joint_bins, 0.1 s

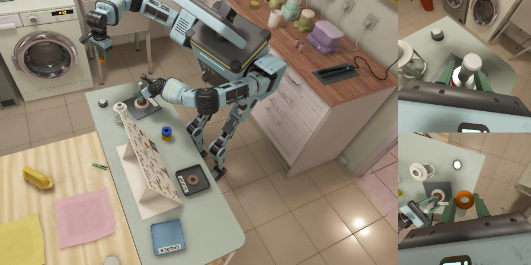R joints -30 121 65 89 106 -95 -161, 515 -412 271, 0 0 -100, 14 -99 0, 40. L joints 120 -7 -113 91 51 -23 -128, 426 -253 102, 18 -75 -64, -97 -23 -1, 44. Torso joints 415. Base. Camera 1105 722 1241, -50 -38 -78, -71 70 11

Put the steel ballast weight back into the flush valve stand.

128 128 128 128 128 128 128 79 123 127 127 125 124 129 129 90 128 128 128 128
